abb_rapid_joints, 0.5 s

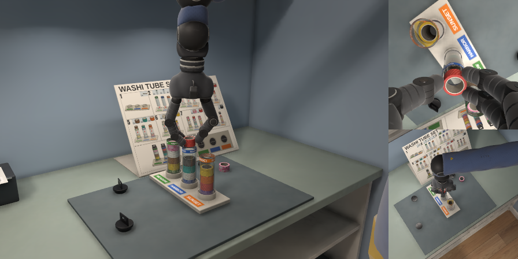R joints 97 23 -115 92 -67 0 97, 825 -83 165, 8 -2 -100, 46 89 2, 23, tips 0 -24 176, 15 21 178, -15 23 178. Torso joints 852. Base. Camera 80 304 442, 84 -45 -29, -47 -88 1
MoveAbsJ [96.9,22.8,-115.0,92.3,-66.9,0.2,96.8], vmax, fine, tool0;
g_MoveTo 23.3;
Set_thumb [0.0,-23.7,176.1];
Set_index [15.2,20.9,178.0];
Set_middle [-15.2,23.3,178.1];
Set_torso [851.8];
Set_base [0.0,0.0,0.0];

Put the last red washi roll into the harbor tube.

MoveAbsJ [96.4,22.6,-115.1,92.1,-66.7,-0.4,96.9], vmax, fine, tool0;
g_MoveTo 8.5;
Set_thumb [0.0,-14.9,172.7];
Set_index [15.2,14.1,175.7];
Set_middle [-15.2,15.9,175.5];
